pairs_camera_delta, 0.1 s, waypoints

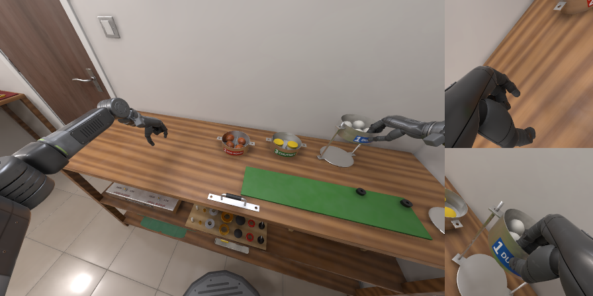R 573 -42 574, -12 42 90, -25 -89 38, 0, tips 16 40 123, 21 54 125, 4 49 124, -12 50 122, -27 61 109. L -295 -41 691, -1 73 68, -57 55 -60, 35, tips 15 -12 124, 15 -81 125, 6 -43 74, -10 -40 66, -21 -39 60. Base. Head -6 39. Camera 540, 1 -73 -68

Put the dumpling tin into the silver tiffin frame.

R: position x=+0 y=+12 z=+11 rotation rx=+0.4 ry=+0.2 rz=+0.1 thumb thumb_x=-4 thumb_y=+35 thumb_z=-20 index index_x=-2 index_y=-22 index_z=-12 middle middle_x=+1 middle_y=-8 middle_z=-4 ring ring_x=+1 ring_y=-8 ring_z=-3 little little_x=+0 little_y=+0 little_z=+0 | L: position x=+1 y=+0 z=+1 rotation rx=+0.1 ry=+0.0 rz=+0.0 grip=+1 thumb thumb_x=+0 thumb_y=+0 thumb_z=+0 index index_x=+0 index_y=+0 index_z=+0 middle middle_x=+0 middle_y=+0 middle_z=-1 ring ring_x=+0 ring_y=+0 ring_z=+0 little little_x=-1 little_y=+0 little_z=-1 | base forward=+0 left=+0 turn_left=+0.0 | head pan=-1.0 tilt=+0.1
